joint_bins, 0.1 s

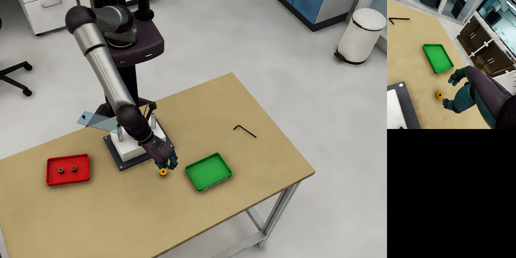R joints 39 55 42 75 -6 36 -53, 674 -58 86, -1 0 -100, 78 62 0, 43, tips 15 18 124, 23 76 125, 6 76 126, -10 40 66, -21 39 60. Torso joints 671. Base. Camera 1347 -325 1255, -52 29 -80, 43 90 5

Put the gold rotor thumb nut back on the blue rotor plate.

128 129 128 128 128 128 127 116 128 128 128 128 128 128 128 128 128 128 128 128 128 128 128 128 128 128 128
